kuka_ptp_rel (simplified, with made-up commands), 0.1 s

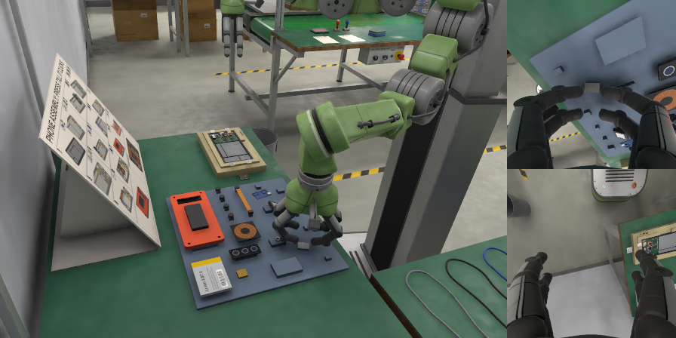R joints 6 -23 95 46 107 162 11, 472 -240 213, 0 0 -100, 0 100 0, 126, tips 18 -74 147, 18 74 147, -18 74 147, -18 -74 147. L joints 37 -20 50 70 135 134 -98, 368 389 13, -3 -12 -99, 97 -22 0, 22, tips 18 19 131, 18 -19 130, -18 -20 131, -18 19 130. Torso joints 749. Camera 558 938 537, -12 -83 -54, -99 12 5

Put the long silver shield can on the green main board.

L: PTP_REL {A1 -0.10, A2 0.15, A3 -0.55, A4 0.05, A5 0.42, A6 -0.63, A7 0.49}
L: GRIP(22.5)
